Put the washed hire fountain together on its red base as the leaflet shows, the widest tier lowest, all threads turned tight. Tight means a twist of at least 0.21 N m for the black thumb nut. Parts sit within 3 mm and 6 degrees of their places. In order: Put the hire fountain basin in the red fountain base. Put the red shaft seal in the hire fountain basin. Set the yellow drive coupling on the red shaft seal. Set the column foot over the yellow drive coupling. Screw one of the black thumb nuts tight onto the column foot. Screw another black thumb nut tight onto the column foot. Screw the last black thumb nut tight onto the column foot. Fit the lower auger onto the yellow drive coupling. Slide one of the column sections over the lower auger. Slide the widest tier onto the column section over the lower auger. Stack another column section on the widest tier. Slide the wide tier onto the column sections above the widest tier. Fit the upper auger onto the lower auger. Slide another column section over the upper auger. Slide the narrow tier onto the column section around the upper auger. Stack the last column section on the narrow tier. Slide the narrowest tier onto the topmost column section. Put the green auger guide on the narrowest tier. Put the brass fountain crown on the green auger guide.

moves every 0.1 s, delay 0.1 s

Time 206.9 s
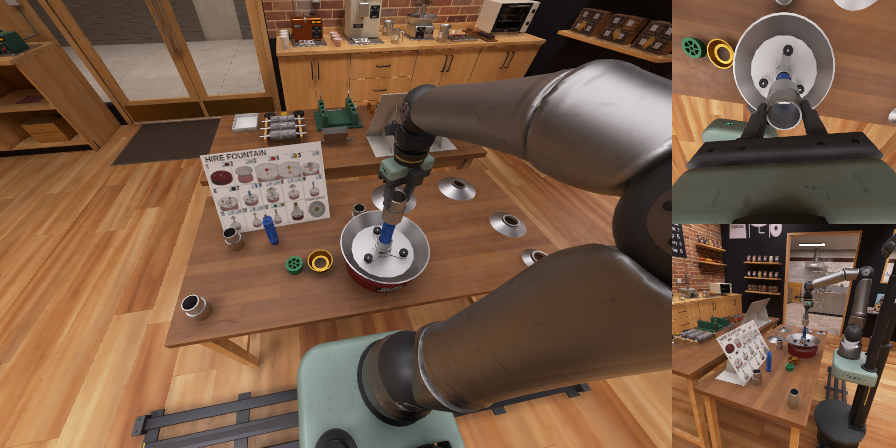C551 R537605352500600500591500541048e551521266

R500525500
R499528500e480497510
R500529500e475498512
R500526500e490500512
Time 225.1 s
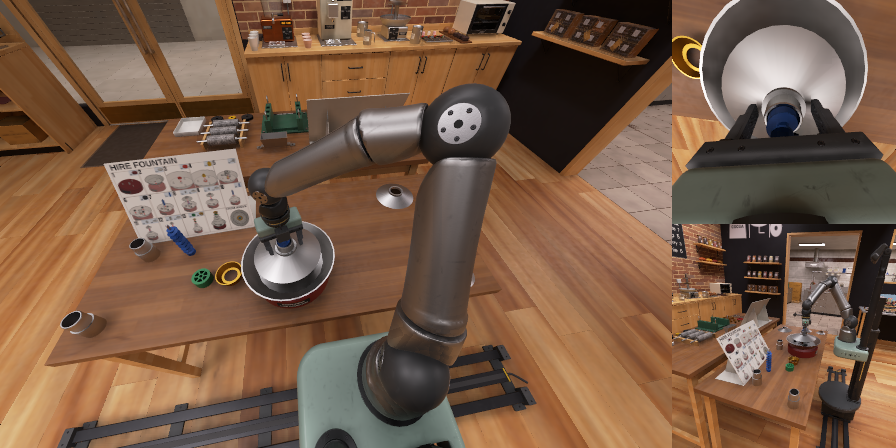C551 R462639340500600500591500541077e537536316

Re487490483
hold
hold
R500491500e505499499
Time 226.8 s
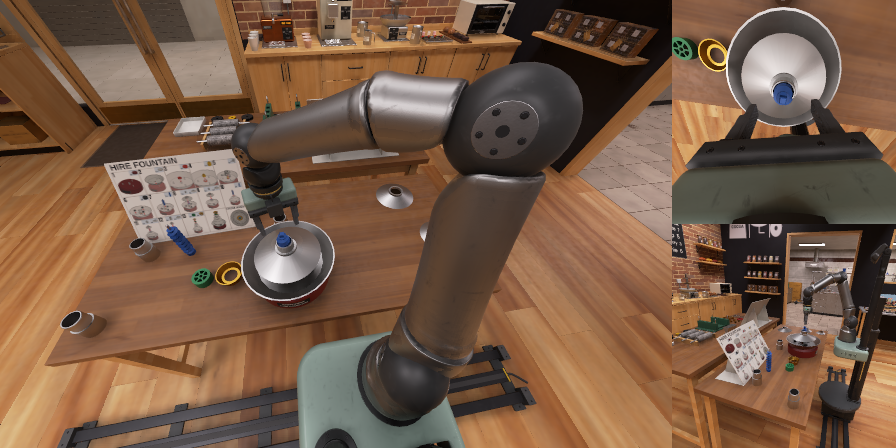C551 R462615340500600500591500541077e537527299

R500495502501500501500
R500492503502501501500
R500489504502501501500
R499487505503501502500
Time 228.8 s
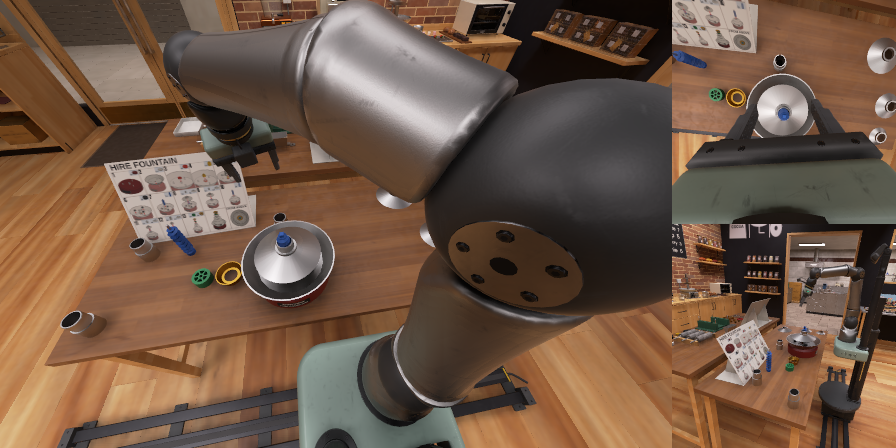C551 R454579351497593536592489537077e523520268

R486507512501500495500e471505502
R486511513500499495500e471506506
R487516515499499496500e472507509
R487520515498499496500e474508513
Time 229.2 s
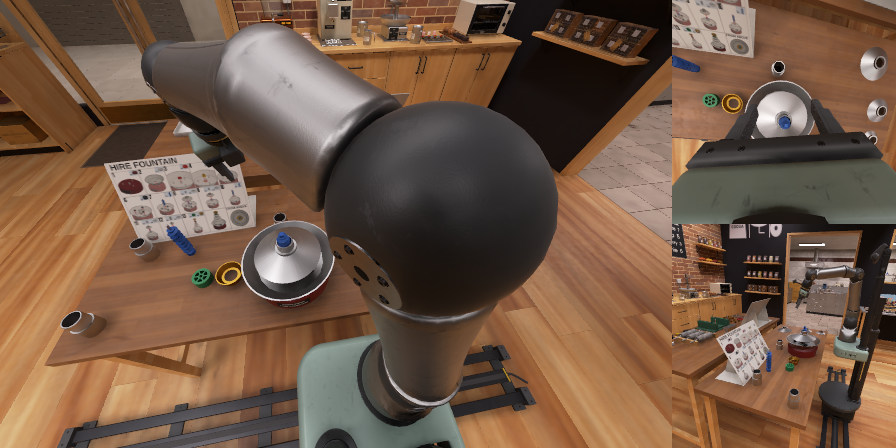C551 R448582356504593537591481538077e510522269

R489523517497499496500e476509517
R491526519496499497500e478511521
R493528519495499498500e481511523
R495529519494500498500e483512526
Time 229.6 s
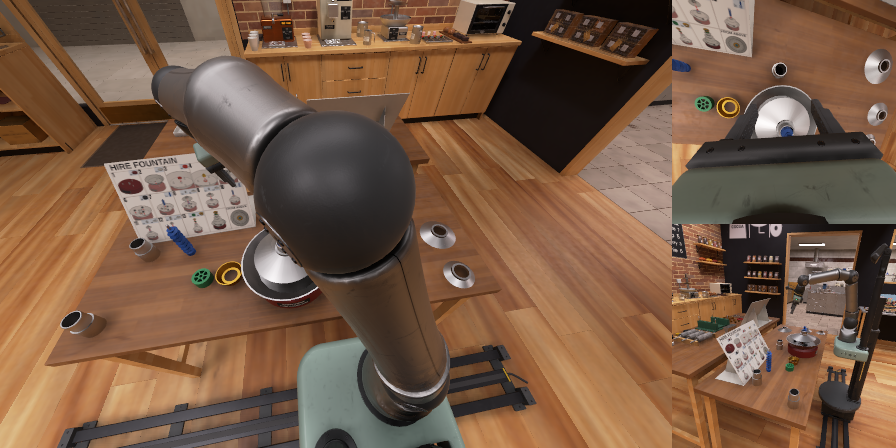C551 R443593364508594532589478540077e498526276

R496530519494500499500e486512528
R498531519494500500500e490512529
R500530518493500501500e493512529
R501529517493501501500e496513529
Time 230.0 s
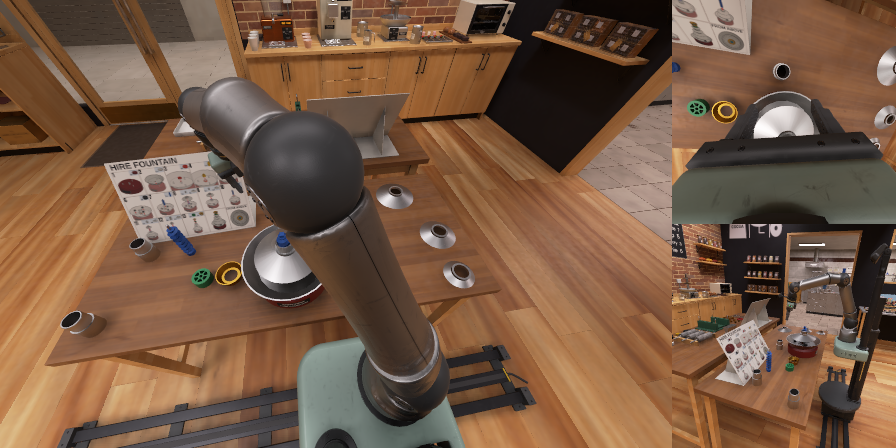C551 R442607372510597523589481542077e492531288

R503527517493501502500e498512528
R504525515493501502500e501512527
R504523514494501503500e503511525
R504521513494501503500e504510523
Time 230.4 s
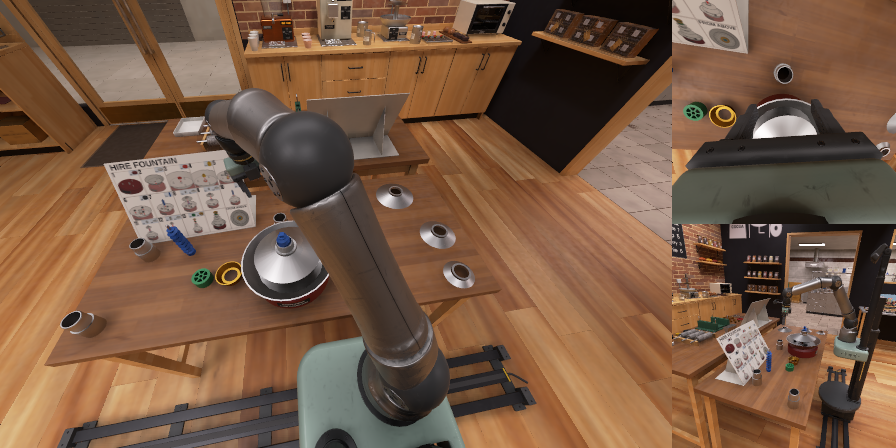C551 R443618379508599512590488542077e491537301

R504518511495501503500e505509521
R504516510495501503500e505509518
R503513509496501503500e505508516
R503511507497501503500e506506513
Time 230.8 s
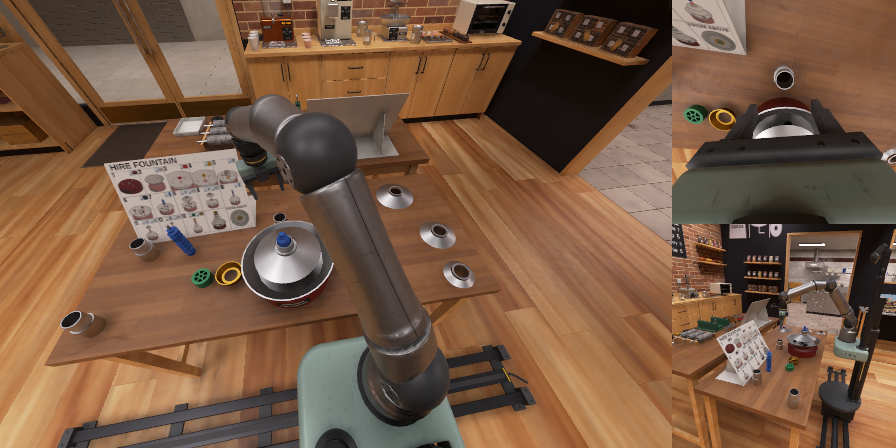C551 R445626384503600504591495541077e493541310

R503509505497500502500e505505510
R503506504498500502500e503504508
R501504503e503502505
Re501501503
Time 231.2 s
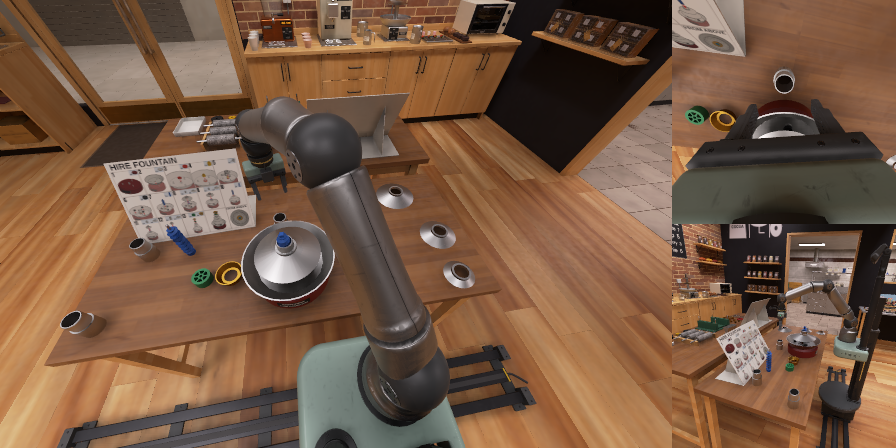C551 R446629386500600500591500541077e495544315

R500500501499500500500
R500500500
hold
hold
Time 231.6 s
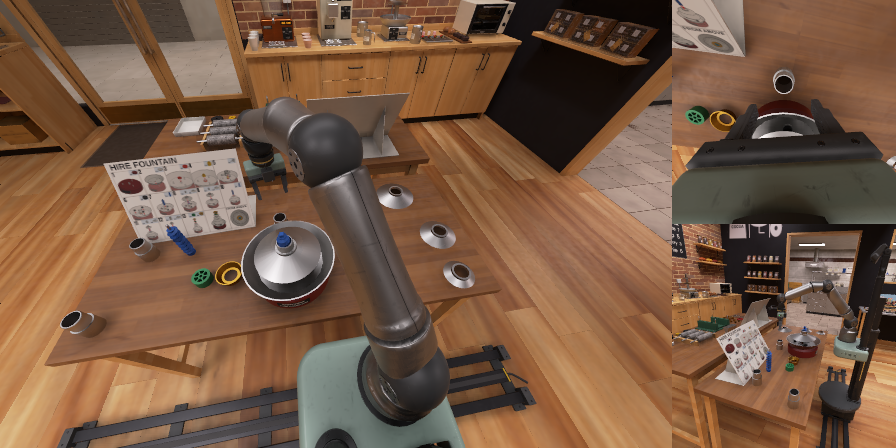C551 R446630387500600500591500541077e495544316

R499508500501500500497
R499518500
R500531499500501500494
R500539499500501500491
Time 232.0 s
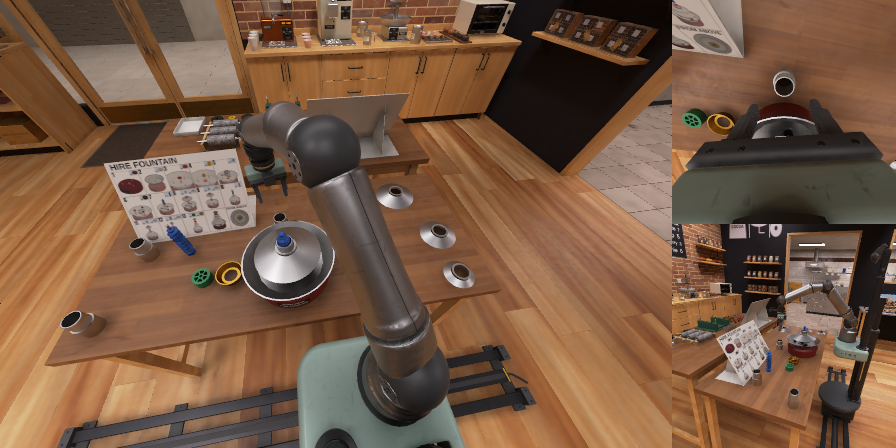C551 R446635387500600500591500541068e494545316

R500539500
R500534500
R500524500
R500516500
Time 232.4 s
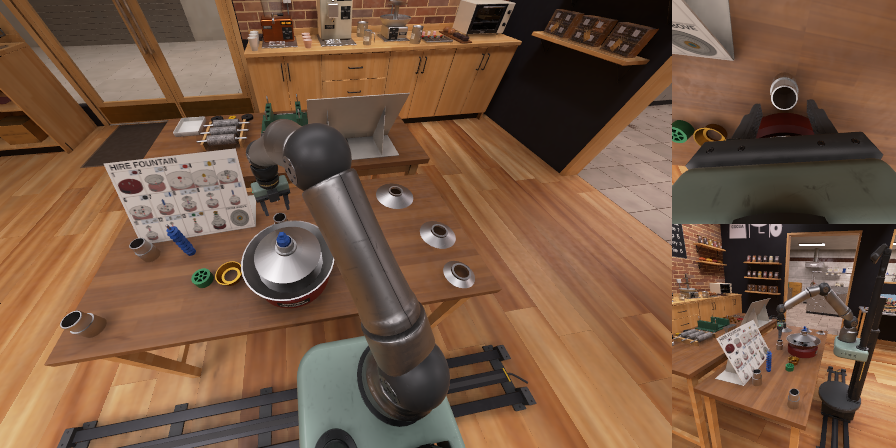C551 R446651386500600500592500540065e492550320

R500507500
hold
hold
R500500500
hold
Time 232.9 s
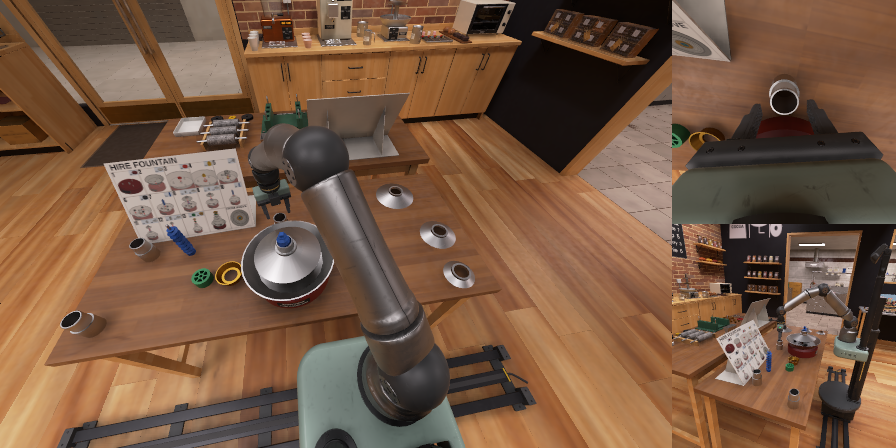C551 R446654386500600500592500540065e491551321

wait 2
R500506500500499500497
R501512500
R501518501
R500519500
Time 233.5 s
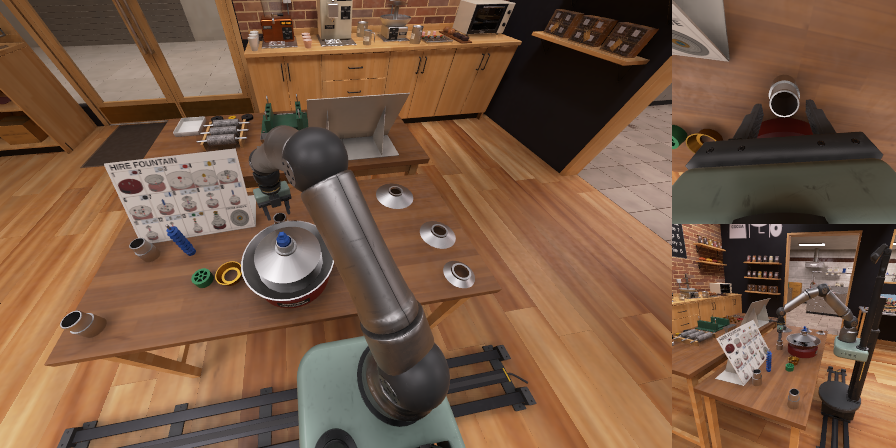C551 R446656386500600500591500541062e491552322

R500517500
R500511500
R500506500
hold
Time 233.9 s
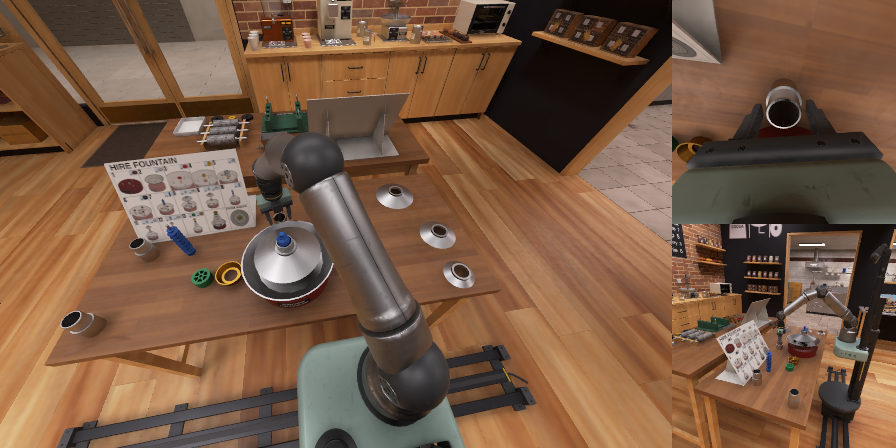C551 R446663387500600500591500541062e489555324

hold
R500500500499500500460
R500500500499500500460
R500500500500500500460
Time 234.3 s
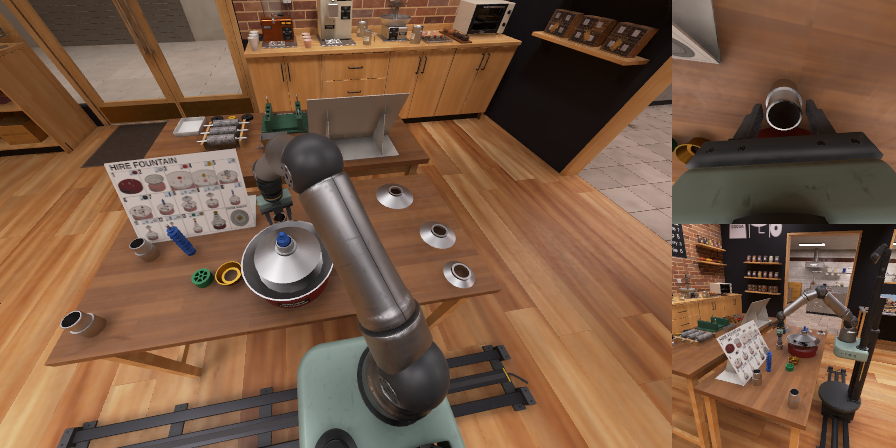C551 R446664387500600500591500541060e489556325

R500500500501500500490
R500500500500500500490
R500500500500500500490
hold
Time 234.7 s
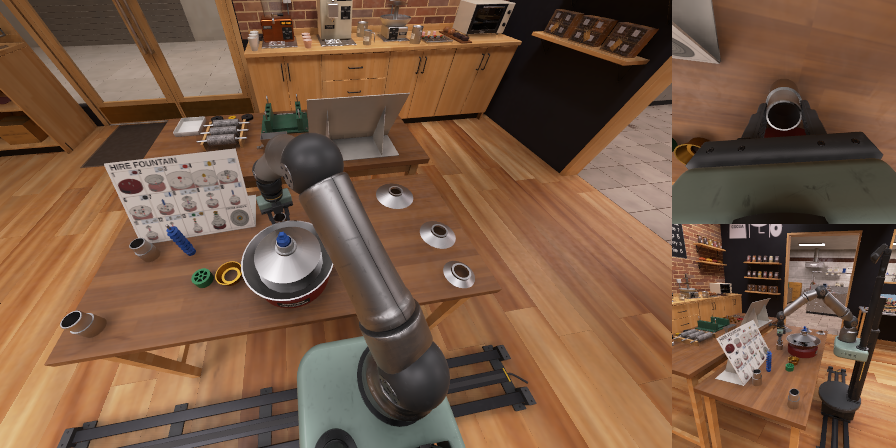C551 R446664387500600500591500541046e489556324

hold
hold
hold
R500491500
R500481500
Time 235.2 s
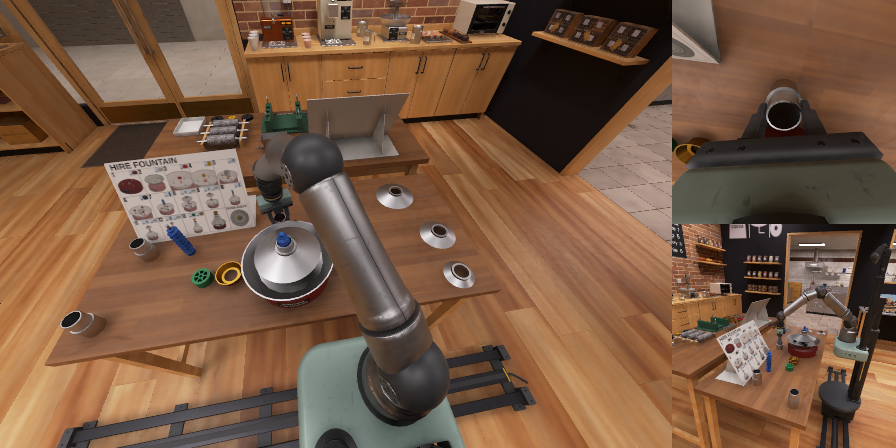C551 R446664386500600500591500541046e489555324

R500468500
R500458500
R501451498
R502449494
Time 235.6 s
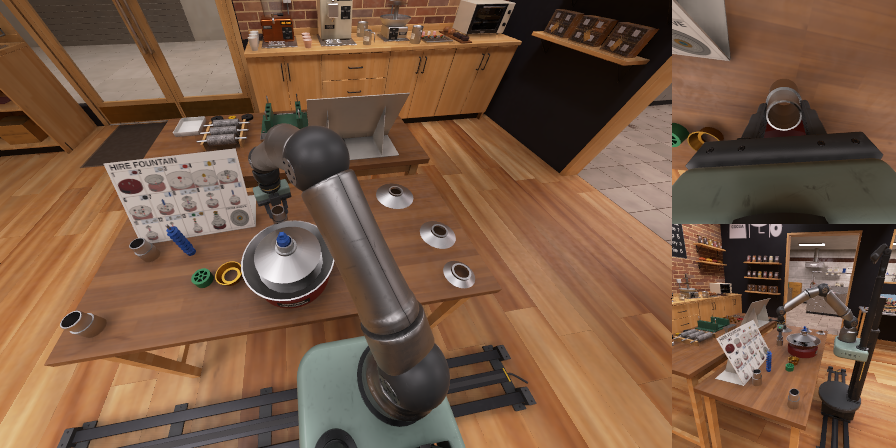C551 R446651386500600500591500541046e492550321

R504451487
R507454479
R509458472
R511461468
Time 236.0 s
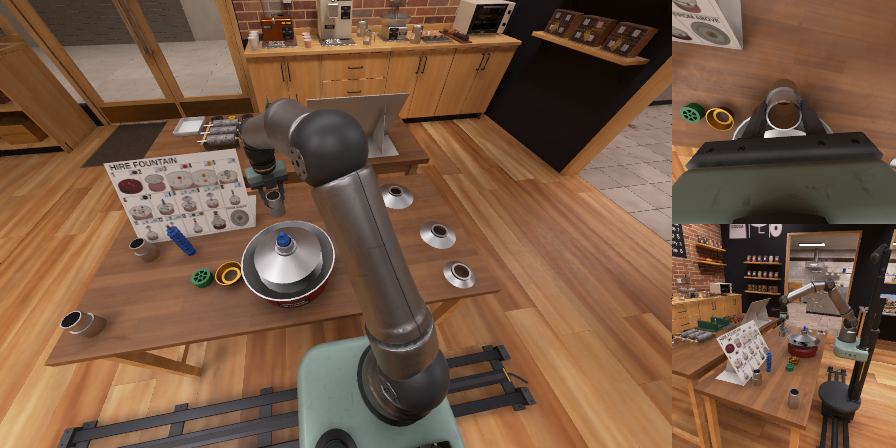C551 R448630381500600500591500541046e497540311

R512463465
R512463465
R512463465
R512464465
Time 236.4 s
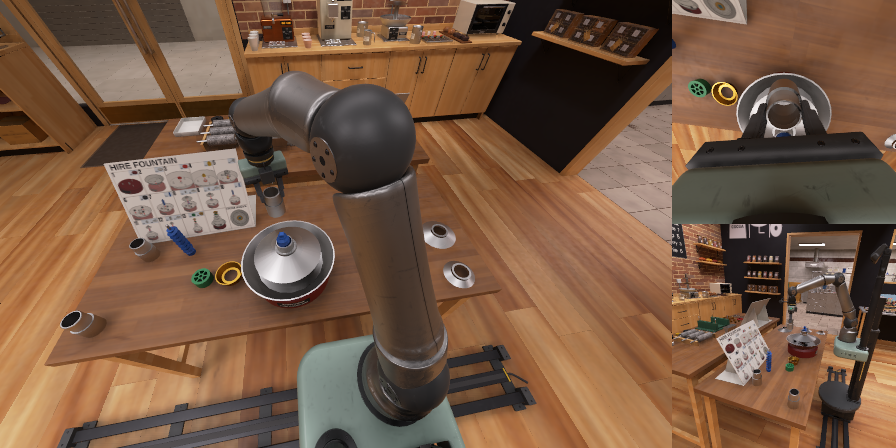C551 R453613366500600501591500541046e506529297

R513470462
R514477461
R512484465
R510492471
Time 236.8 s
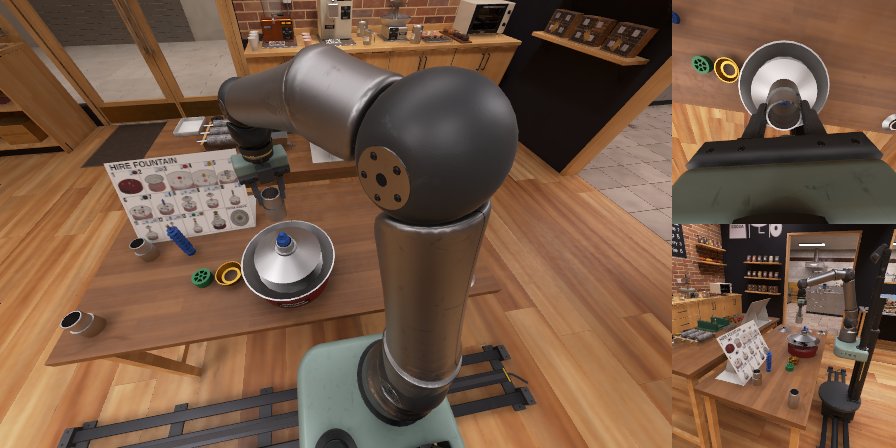C551 R459600350500600501591500541046e516522282

R506503480
R504510489
R502513496
R501512499
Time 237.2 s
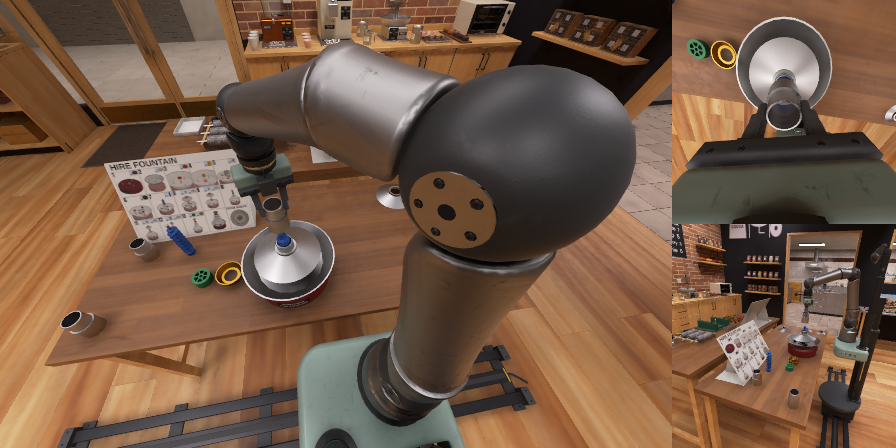C551 R462600340500600500591500541046e521521275

R500508500
hold
hold
hold
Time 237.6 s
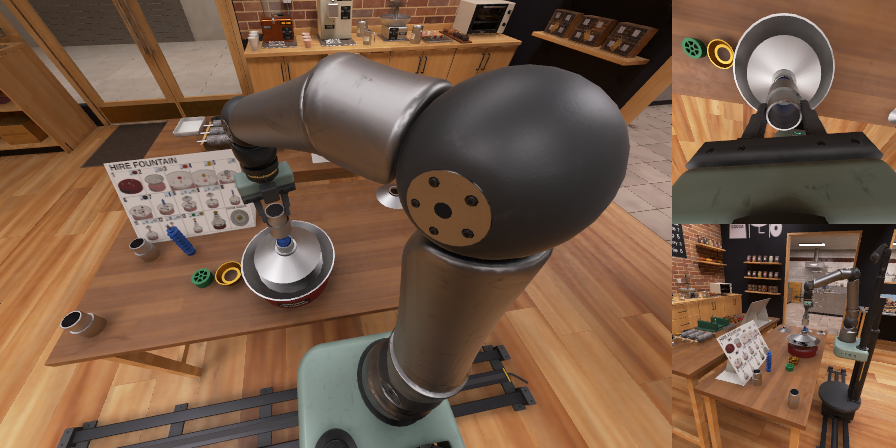C551 R462604340500600500591500541046e520521275

hold
R500499500
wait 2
R500505500499500500500
R500511500
R500518500
R500522500
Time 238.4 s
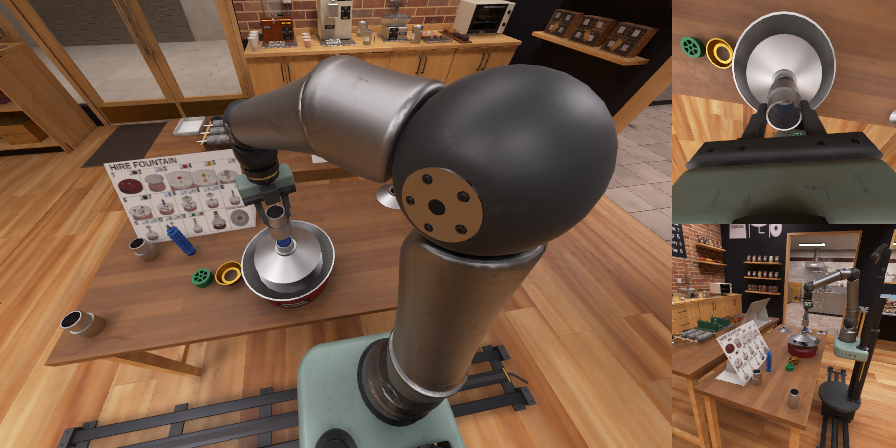C551 R462606340500600499591500541046e520521276

R500521500
R500517500
R500513499
R500511500
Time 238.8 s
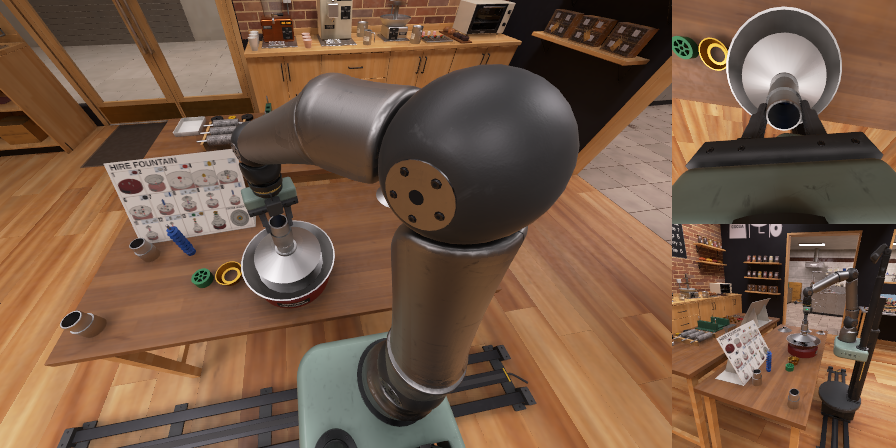C551 R462615340500600499591500541046e518522279

R500510500
R500510500
R500510500
R500508500
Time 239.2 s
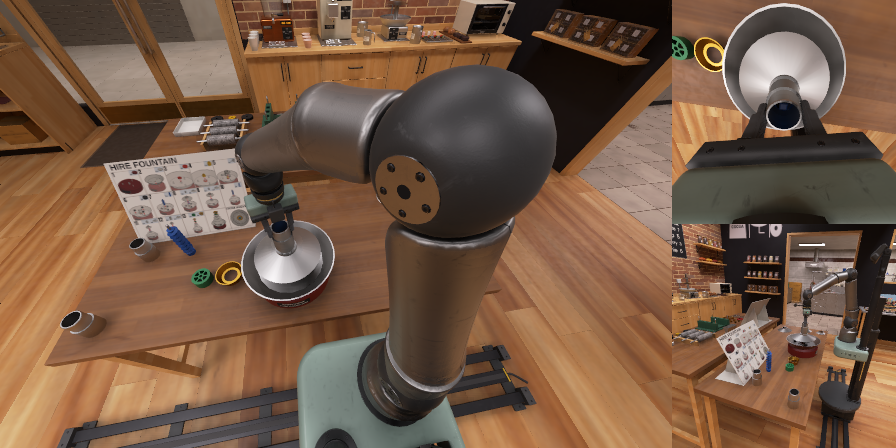C551 R462620340500600499591500541046e516522280

R500504500
hold
hold
R500501500500500500516
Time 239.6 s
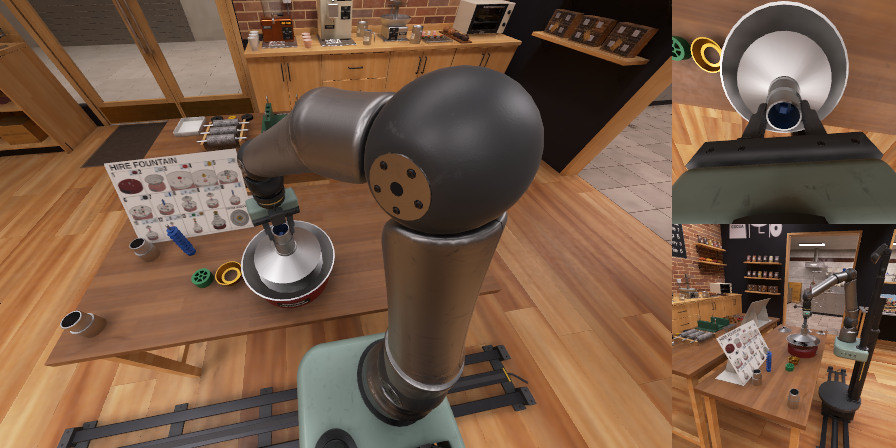C551 R462622340500600499591500541046e516522281

hold
hold
hold
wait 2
R500491500
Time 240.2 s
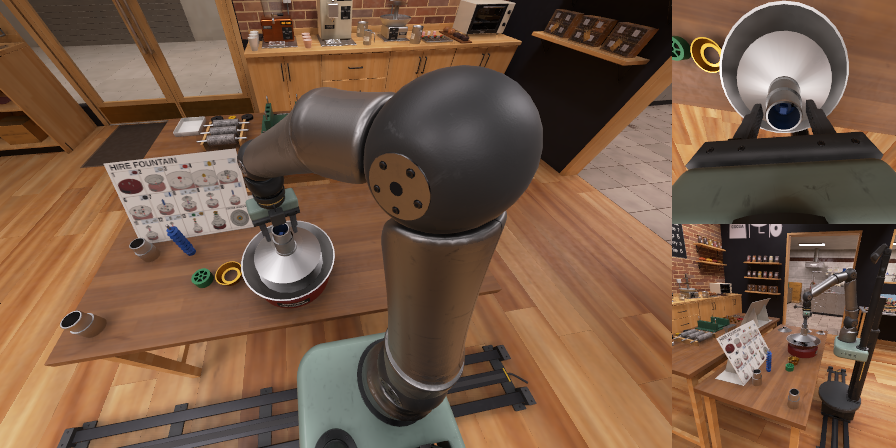C551 R462623340500600499591500541062e516522281

R500482500
R500472500
R501467501
R507472506
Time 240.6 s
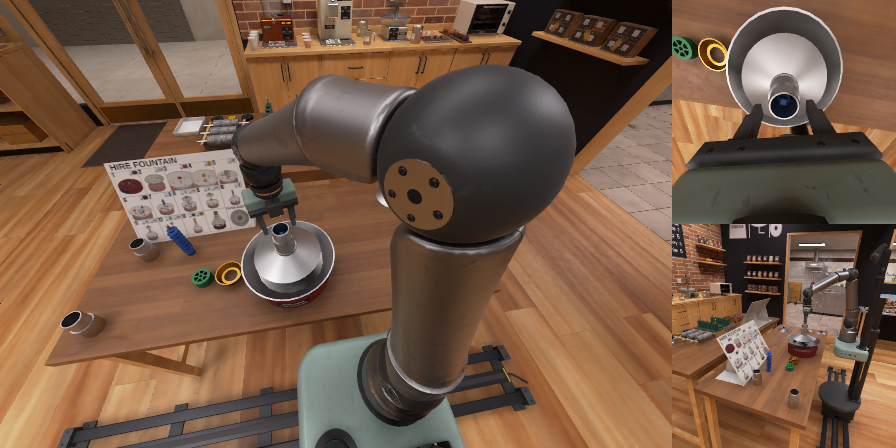C551 R462613340500600500591500541062e518521279

R514484512500500500503
R522499521
R530509528
R535515533
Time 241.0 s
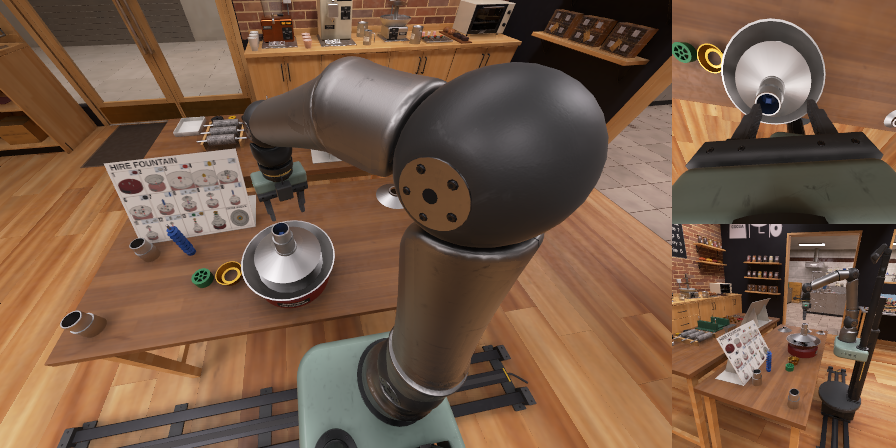C551 R469609347500600500591500541065e520521278

R537516534
R537516534
R537516535500500500503
R537516535
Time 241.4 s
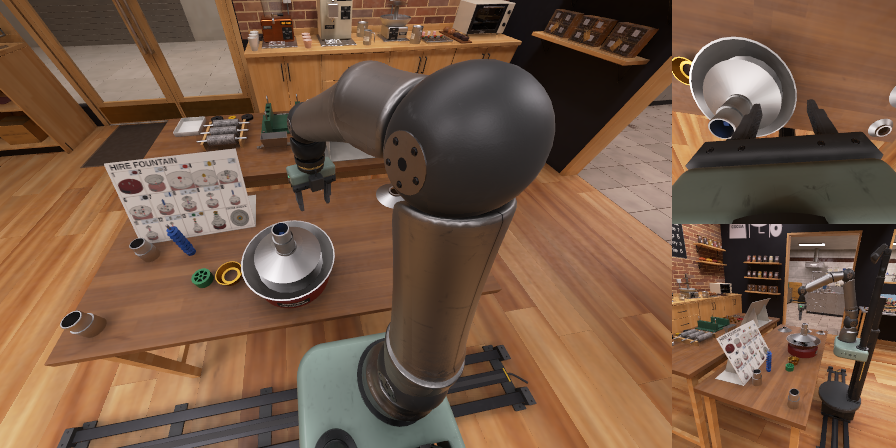C551 R485615362500600499591501541065e520522285

R536516535501500499504
R537516534
R537516534500500500500
R537516534
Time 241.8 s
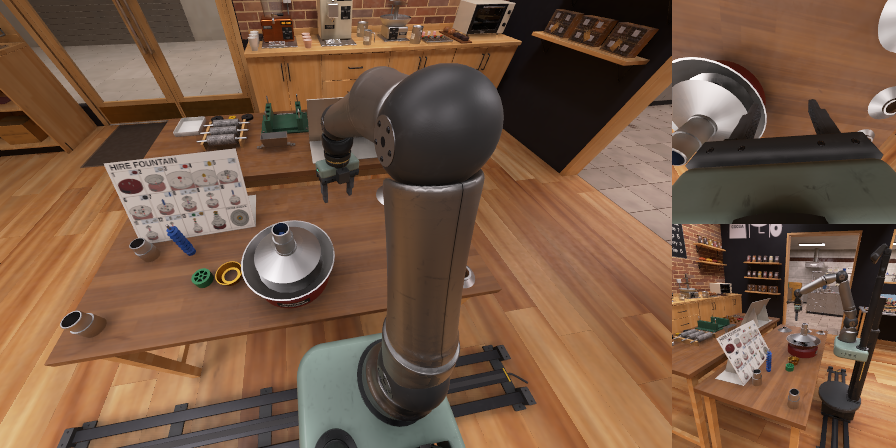C551 R502623377500600499591500541069e520526296

R536516535
R537515534
R537516534501500500503
R537516534e506518531
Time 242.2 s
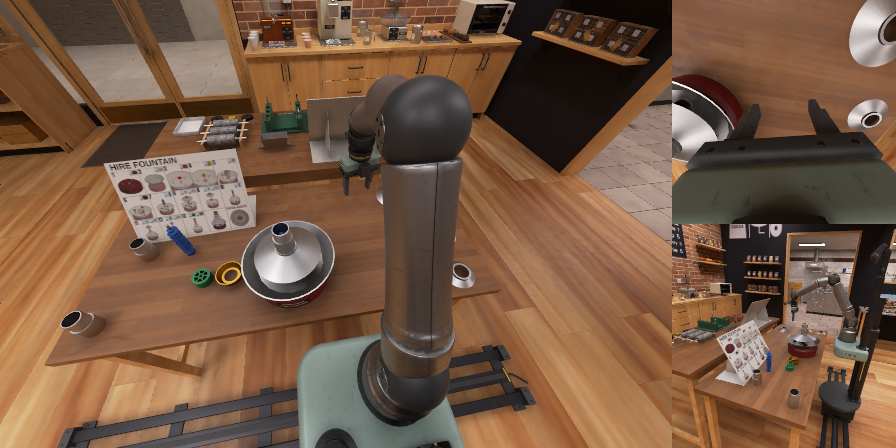C551 R518629392500600499591500541069e522532309

R537516535
R536516535
R537516534
R537515534
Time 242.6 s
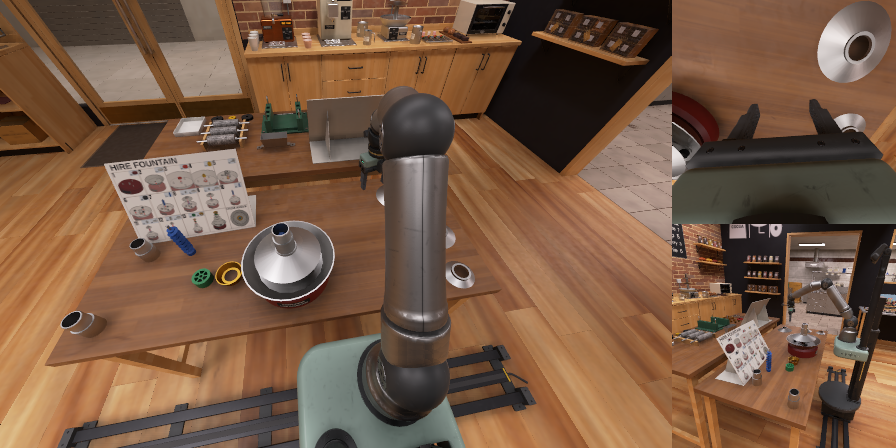C551 R534637408500600499591500541072e526541323

R537515535501500500503
R537516535
R536516534500500500504
R536516534
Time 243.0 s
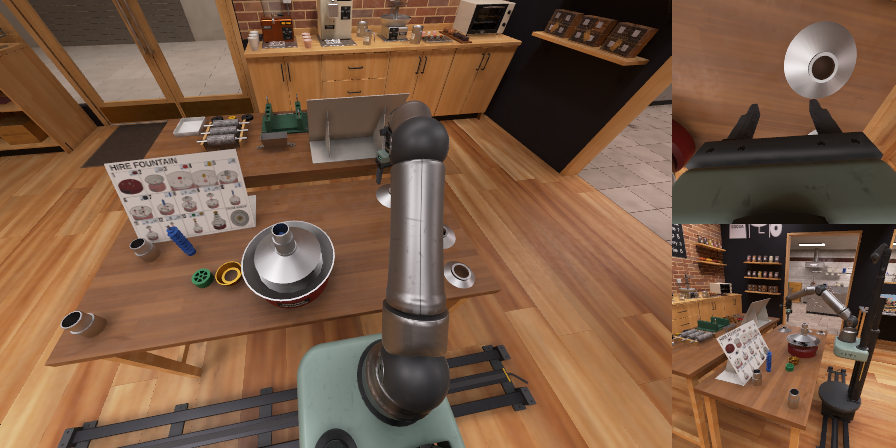C551 R550644423500600499591500541072e534555337

R534517532501500499505
R527522525
R518528517
R509532509
